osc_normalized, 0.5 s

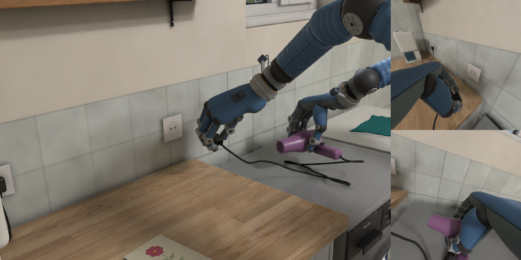R 877 -189 963, 23 22 -95, 94 -31 16, 72, tips 27 23 198, 36 121 200, 7 121 200, -21 122 194. L 977 149 1047, 46 -16 -87, -37 -93 -3, 30, tips 27 -49 197, 37 -106 199, 7 -103 200, -22 -99 194. Camera 60 1062 1493, 71 -63 -31, -68 -73 -5

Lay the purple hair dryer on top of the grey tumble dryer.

[0.041, -0.230, -0.187, 0.000, 0.000, 0.000, 0.25, 0.000, 0.000, 0.000, 0.000, 0.000, 0.000, 0.000, 0.000, 0.000, 0.000, 0.000, 0.000, 0.090, 0.264, -0.265, 0.000, 0.000, 0.000, 0.81, 0.000, 0.000, 0.000, 0.000, 0.000, 0.000, 0.000, 0.000, 0.000, 0.000, 0.000, 0.000]
